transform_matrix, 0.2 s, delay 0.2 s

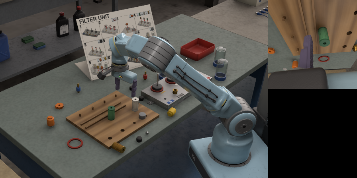R 409 -358 977, 3 3 -100, -59 81 1, 72. Base. Camera 802 1040 1918, -26 -80 -55, -96 29 4
matrix: -0.807 -0.590 0.029 0.409 -0.589 0.807 0.028 -0.358 -0.039 0.006 -0.999 0.977; gripper: 0.072
base: 0.000 0.000 0.000

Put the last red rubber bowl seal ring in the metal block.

matrix: -0.753 -0.629 0.194 0.513 -0.608 0.777 0.160 -0.299 -0.251 0.003 -0.968 0.976
